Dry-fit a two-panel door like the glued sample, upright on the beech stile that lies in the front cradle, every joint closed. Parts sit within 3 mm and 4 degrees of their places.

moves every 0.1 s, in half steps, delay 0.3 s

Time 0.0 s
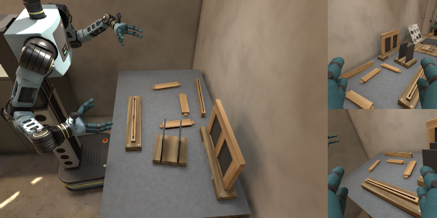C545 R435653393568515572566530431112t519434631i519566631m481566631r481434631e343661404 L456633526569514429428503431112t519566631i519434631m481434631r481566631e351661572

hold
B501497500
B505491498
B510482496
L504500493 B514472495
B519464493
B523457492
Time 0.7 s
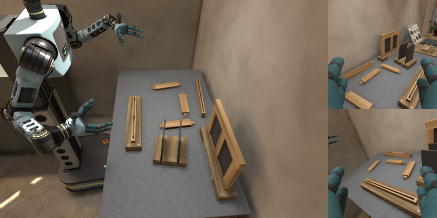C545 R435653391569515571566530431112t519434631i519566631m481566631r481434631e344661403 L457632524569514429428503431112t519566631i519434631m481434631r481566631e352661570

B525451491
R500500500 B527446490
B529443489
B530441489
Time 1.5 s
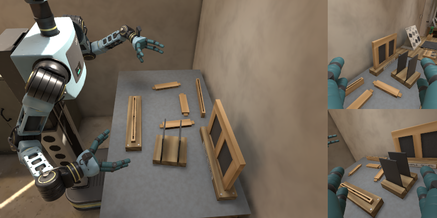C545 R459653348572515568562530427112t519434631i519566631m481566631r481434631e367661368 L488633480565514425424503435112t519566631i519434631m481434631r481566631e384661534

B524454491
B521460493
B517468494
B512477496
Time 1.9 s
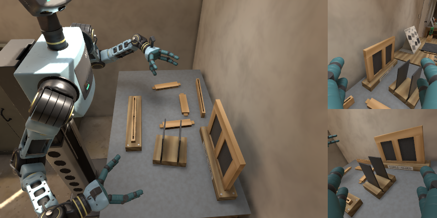C545 R472653322574515565559530425112t519434631i519566631m481566631r481434631e380661345 L505633453562514423422503438112t519566631i519434631m481434631r481566631e403661511

B507486497
hold
hold
hold
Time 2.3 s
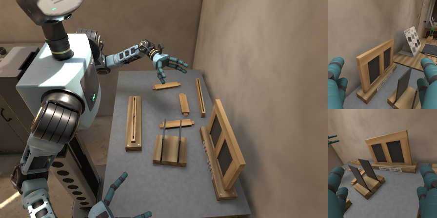C545 R479654309575515564558530425112t519434631i519566631m481566631r481434631e388661332 L514633439561514422421503439112t519566631i519434631m481434631r481566631e413661497

hold
hold
hold
hold
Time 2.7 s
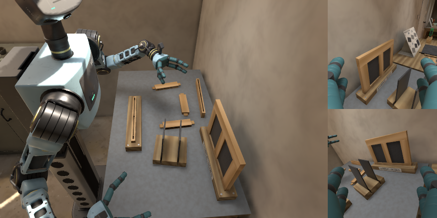C545 R478653309576515564558530424112t519434631i519566631m481566631r481434631e388661330 L513633440561514422421502439112t519566631i519434631m481434631r481566631e414661496

hold
Rt500501500i500499500m500499500r500501500 Lt500499500i500501500m500501500r500499500
Rt500512500i500488500m500488500r500512500 L502502501503502502500t500488500i500512500m500512500r500488500
L506504502509504504500
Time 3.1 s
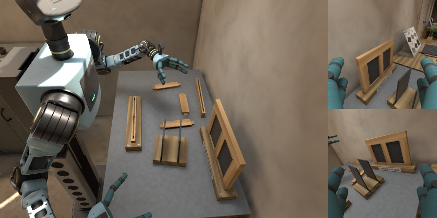C545 R478653309576515564558530424112t519434631i519566631m481566631r481434631e388661330 L514633439561514422421503439112t519566631i519434631m481434631r481566631e414661496

Rt500511500i500489500m500489500r500511500 L513508506519508508500t500489500i500511500m500511500r500489500
Rt500511499i500490499m500490499r500510499 L518514510527512511500t500489500i500511500m500511500r500489500
Rt500511500i500490500m500490500r500510500 L523518513534516514500t500489500i500511500m500511500r500489500
Rt500511500i500489500m500489500r500511500 L528520516538518516500t500489500i500511500m500511500r500489500
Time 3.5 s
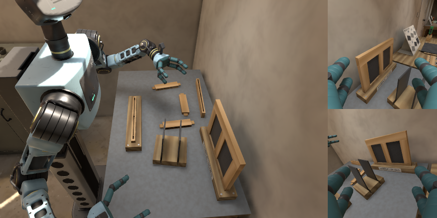C545 R478653309576515564558530424098t519443632i519557632m481557632r481443632e388661330 L514633439560516422420503440098t519557631i519442632m481442632r481558632e415660497

Rt500505500i500489500m500489500r500511500 L528522516539516517500t500491500i500511500m500511500r500489500
Rt500505500i500496500m500496500r500504500 L528526516538516516500t500496500i500504500m500504500r500496500
Rt500504500i500496500m500496500r500504500 L528530516539516517500t500497500i500504500m500504500r500496500
Rt500504500i500495500m500495500r500505500 L529536517539516517500t500497500i500505500m500505500r500495500
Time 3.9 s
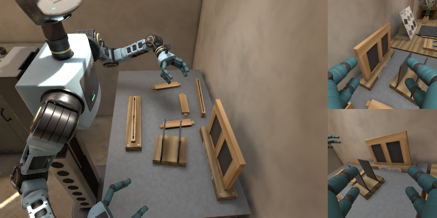C545 R478653309576515564558530424071t519457631i519545631m481545631r481455631e388661330 L518637441550537421414507449071t519543631i519455631m481455631r481545631e425654504

Rt500513498i500479497m500479497r500521497 L531542519541514518500t500487498i500519497m500519497r500481497
Rt500505499i500493499m500493499r500507499 L531548521541514518500t500495499i500507499m500507499r500493499
Rt500498500i500503500m500503500r500497500 L532554524541514518500t500502500i500497500m500497500r500503500
L533562527541514518500t500507501
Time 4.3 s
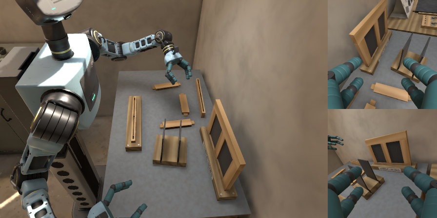C545 R478653309576515564558530424062t519461631i519540631m481540631r481460631e388661330 L522642443539555426410509458062t519539631i519460631m481460631r481540631e437646508

L531572529544514518500
L528580533544512518500i500497500m500497500r500503500
L526588540543512515500
L523594547543512515500
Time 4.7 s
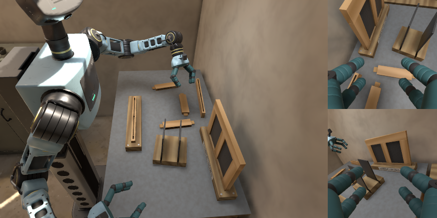C545 R478653309576515564558530424057t519463631i519536631m481536631r481464631e388661330 L529653448525577441405507469057t519537631i519464631m481464631r481536631e448641506

L519596554543512512500
L516596559541512511500
L511596566542512509500e517502482
L507598572542514509500e515506481
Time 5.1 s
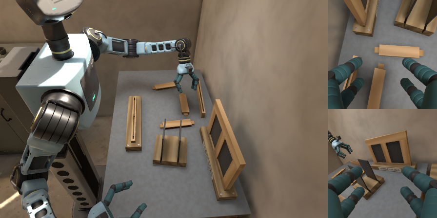C545 R478653309576515564558530424059t519462631i519538631m481538631r481462631e388661330 L533666454514589457403505477060t519538631i519462631m481462631r481538631e456639502

L502596576540514508500
L499588572539514507500
L497570561533512505500
L499548545524510504500
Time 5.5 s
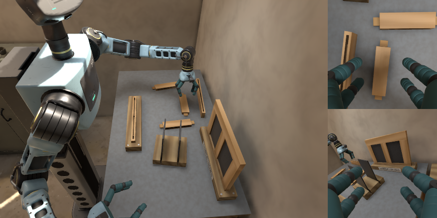C545 R478653309576515564558530424059t519462631i519538631m481538631r481462631e388661330 L535685467504598481401502487060t519538631i519462631m481462631r481538631e459639499

L498528525
L498512511
hold
hold
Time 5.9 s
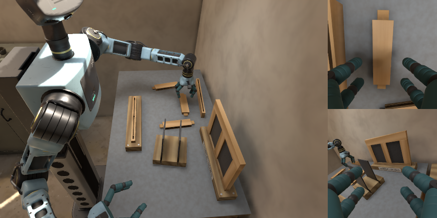C545 R478653309576515564558530424059t519462631i519538631m481538631r481462631e388661330 L535696477500600498400500494060t519538631i519462631m481462631r481538631e461639497

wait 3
R496498499
hold
L496498499
hold
hold
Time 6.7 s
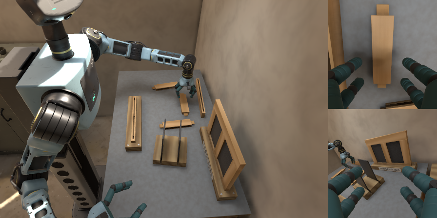C545 R478653309576515564558530424059t519462631i519538631m481538631r481462631e388661330 L535697478500600500400500494060t519538631i519462631m481462631r481538631e461639497

hold
L500508500
L500518500i500501500m500501500r500499500
L501536498t500492499i500512499m500512499r500488499
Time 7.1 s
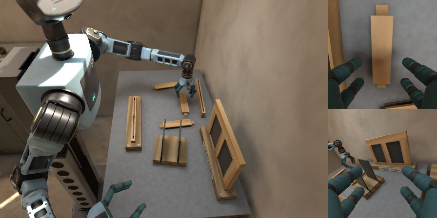C545 R478653309576515564558530424059t519462631i519538631m481538631r481462631e388661330 L535697478500600500400500494060t519538631i519462631m481462631r481538631e461639498

L499550497t500497500i500503500m500503500r500497500
L499556497t500488498i500517497m500517497r500483497
L498554499t500502500i500497500m500497500r500503500
L498550499
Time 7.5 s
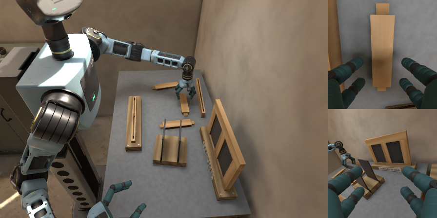C545 R478653309576515564558530424059t519462631i519538631m481538631r481462631e388661330 L535700478500600500400500494056t519537631i519464631m481464631r481536631e461640497

L497546501
L497536501
L497524501
L499512502
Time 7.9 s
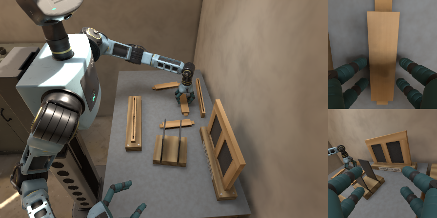C545 R478653309576515564558530424059t519462631i519538631m481538631r481462631e388661330 L535711478500600500400500494050t519534631i519468631m481468631r481532631e462642494

hold
hold
Lt500494500i500505500m500505500r500495500
Lt500490500
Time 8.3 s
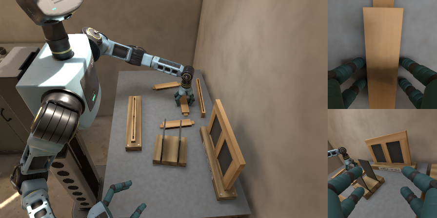C545 R478653309576515564558530424059t519462631i519538631m481538631r481462631e388661330 L535715478500600500400500494054t519535631i519465631m481465631r481535631e462643492

Lt500495500
Lt500495500i500505500m500505500r500495500
Lt500502500i500505500m500505500r500495500
Li500499500r500495500
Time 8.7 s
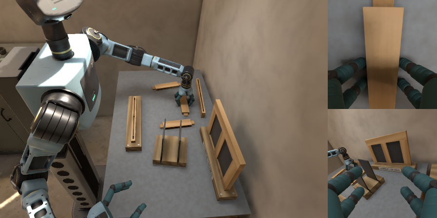C545 R478653309576515564558530424059t519462631i519538631m481538631r481462631e388661330 L535715478500600500400500494044t519529631i519469631m481469631r481531631e462643492

Lt500493498i500509498m500509498r500492498
L498498499502500501500t500480494i500527491m500526491r500474491
Lt500471488i500542480m500541480r500459480
L498498499t500470487i500544477m500544477r500457477
Lt500471488i500543478r500458478
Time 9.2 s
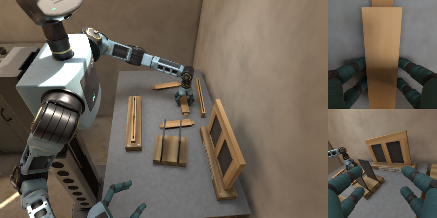C545 R478653309576515564558530424059t519462631i519538631m481538631r481462631e388661330 L535715478500600500400500494042t519529631i519470631m481471631r481529631e462643492

L497490501t500473489m500543478r500459479
L497478501i500542479m500541479r500460479
L498456499t500473490i500541480m500541480r500460480
L500442500
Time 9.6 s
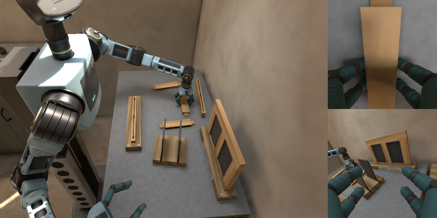C545 R478653309576515564558530424059t519462631i519538631m481538631r481462631e388661330 L535715478499600500400499494037t519526630i519472630m481473631r481526630e462643492

L498442499
L497456501
L497472501
Lt500474490i500540481m500540481r500461481
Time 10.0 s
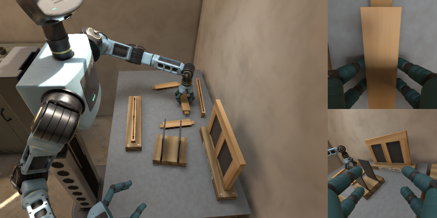C545 R478653309576515564558530424059t519462631i519538631m481538631r481462631e388661330 L535709478500600501400500494037t519526630i519472630m481473631r481526630e462642494

hold
hold
hold
R497496501 L498494499
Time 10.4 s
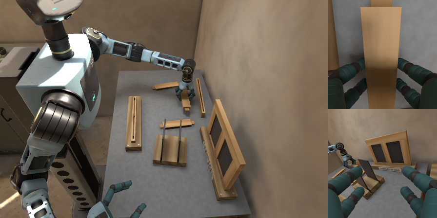C545 R478653309576515564558530424059t519462631i519538631m481538631r481462631e388661330 L535704478500600500400500494037t519526630i519472630m481473631r481526630e462640496

R497484501e500484500 L498484499e498492496
R497468501e500468500 L498466499e498474496
R498450499e501454498 L497448501e498458499
R498438499e501448496 L497436501e499448502
R498440499e501448496 L497438501e500446500
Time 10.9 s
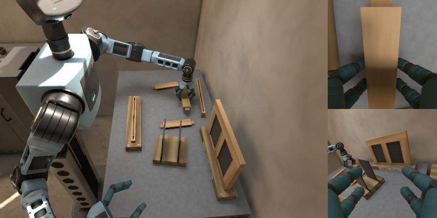C545 R478652309576515564558530424059t519462631i519538631m481538631r481462631e388661330 L535703478500600500400500494037t519526630i519472630m481473631r481526630e462640496

R497442501e501448498 L498442499e500446500
R497448501e502448501 L500448500e501448498
R497448501e500448500 L500448500e500448500
R497450501e500448500 L497448501e500448500
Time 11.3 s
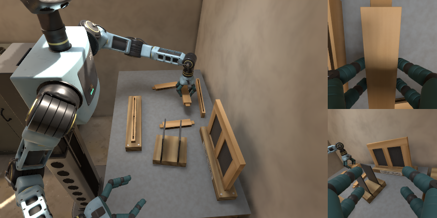C545 R478643309576515564558530424059t519462631i519538631m481538631r481462631e388653330 L535694478500600500400500494037t519526630i519472630m481473631r481526630e461632496

R497452501e502448501 L497450501e500450500
R497462501e502450504 L497460501e499454497
Re502468504 Le501470496
R498490499 L498490499
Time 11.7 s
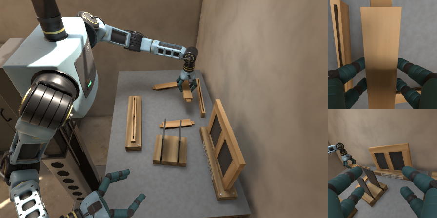C545 R478634309576515564558530424059t519462631i519538631m481538631r481462631e388644330 L536685478500600500400500494037t519526630i519472630m481473631r481526630e461623496

hold
hold
hold
hold
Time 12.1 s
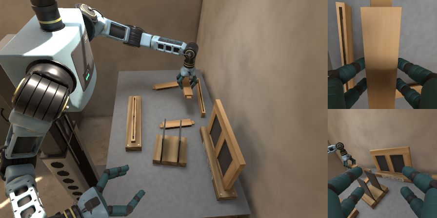C545 R478630309576515564558530424059t519462631i519538631m481538631r481462631e388638331 L535680478499600500400499494037t519526630i519472630m481473631r481526630e461618495

L494498491496500495500
L489500481491500492500
L481504463484500484500
L474506449476500479500
L469506438469498474500
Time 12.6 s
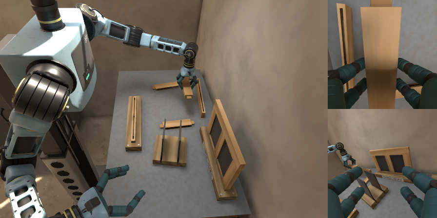C545 R478630309576515564558530424059t519462631i519538631m481538631r481462631e388638330 L535680477500600500400500494037t519526630i519472630m481473631r481526630e461618495

L466506433467498473500
L464508432465496474500
L462510431463494473500
L462510431460490473500
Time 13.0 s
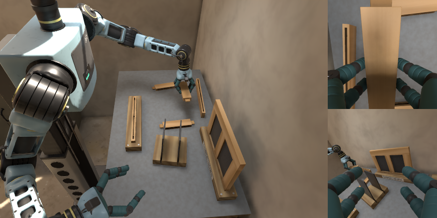C545 R478630309575515564558530424059t519462631i519538631m481538631r481462631e388638330 L532682468513598486401512493037t519526630i519472630m481473631r481526630e454621500

L460510434460490473500
L459510439462488474500
L460508441462488477500e429518508
L459508443462486477500
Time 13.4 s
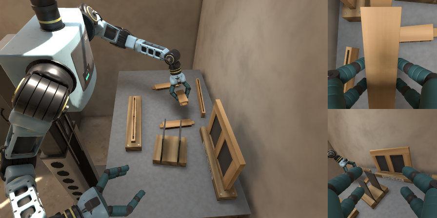C545 R478630309575515564558530424059t519462631i519538631m481538631r481462631e388638330 L527683458527592470404524487037t519526630i519472630m481473631r481526630e443624504

L458508445461486476500
L456508444461484476500
L455508445461484476500
L452506446461484476500
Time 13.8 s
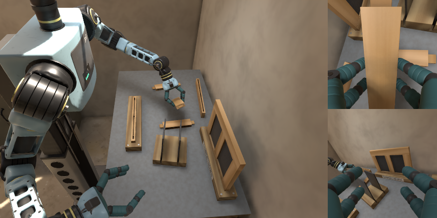C545 R478630309576515564558530424059t519462631i519538631m481538631r481462631e388638330 L521685447541579454409532474037t519526630i519472630m481473631r481526630e431627506

L451506447461482476500t500475491i500541480m500540480
L451504447461482476500
L452504450462480477500
L451504455464480478500e505490511
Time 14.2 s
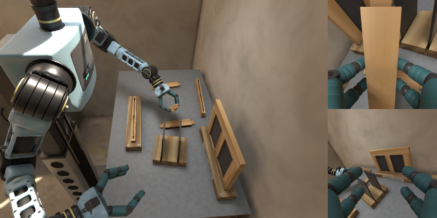C545 R478630309576515564558530424059t519462631i519538631m481538631r481462631e388638330 L513686437557558442418537456037t519526630i519472630m481473631r481526630e420630505

L449504458466480479500e508494506
L445500456466478479500e498508492
L442498454466478479500e484524474
L439496451467474478500e471534461
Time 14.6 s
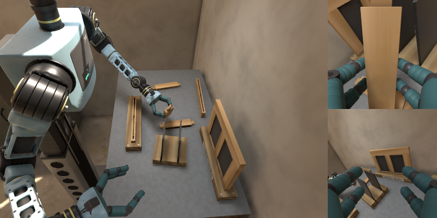C545 R478630309576515564558530424059t519462631i519538631m481538631r481462631e388638330 L506686428571536439429536439037t519526630i519472630m481473630r481526630e415630505

L437494450469474479500e463538448
L438492453470472480500e459538443
L438490456472470484500
L434488458473468486500
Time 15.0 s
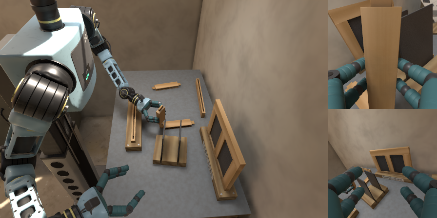C545 R478630309576515564558530424059t519462631i519538631m481538631r481462631e388638330 L497686421582516444443530424037t519526630i519472630m481473630r481526630e413633502

L433486457475464488500
L430482457477460492500
L430480457479458495500
L429478459481456499500
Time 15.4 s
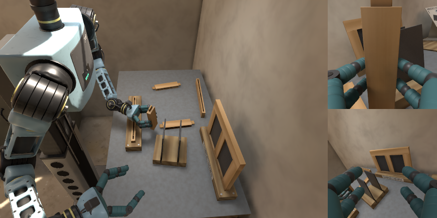C545 R478630309576515564558530424059t519462631i519538631m481538631r481462631e388638330 L488684414590501456457523413037t519526630i519472630m481473630r481526630e406639492

L431476463482456502500
L434476465484458506500
L441478470484460509500
L452488475489466509500
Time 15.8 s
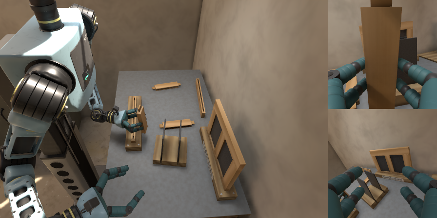C545 R478630308576515564558530424059t519462631i519538631m481538631r481462631e388638330 L475680407598493482483511402037t519526630i519472630m481473630r481526630e396643478

L464498483492474509500
L478506490
L491510496496492502500
L497510501
